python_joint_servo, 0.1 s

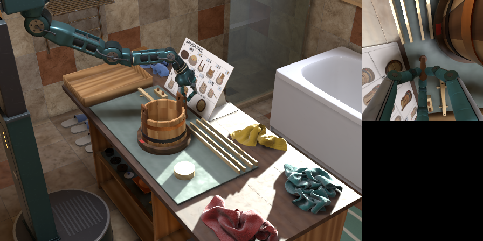R joints 26 54 36 -12 -52 -161, 634 -296 969, 0 0 -100, -75 66 0, 10, tips 0 -12 152, 12 7 151, -11 7 152. Torso joints 769. Base. Camera -473 -1922 2184, 46 69 -56, 83 -56 -1
arm.servo_j([0.460, 0.948, 0.631, -0.214, -0.909, -2.812])
arm.gripper.move(0.010)
arm.move_thumb(0.000, -0.012, 0.152)
arm.move_index(0.012, 0.007, 0.151)
arm.move_middle(-0.011, 0.007, 0.152)
torso.move(0.769)
base.move(0.000, 0.000, 0.000)

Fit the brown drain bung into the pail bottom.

arm.servo_j([0.460, 0.947, 0.634, -0.213, -0.911, -2.813])
arm.gripper.move(0.026)
arm.move_thumb(0.000, 0.016, 0.134)
arm.move_index(-0.021, -0.012, 0.125)
arm.move_middle(0.021, -0.012, 0.124)
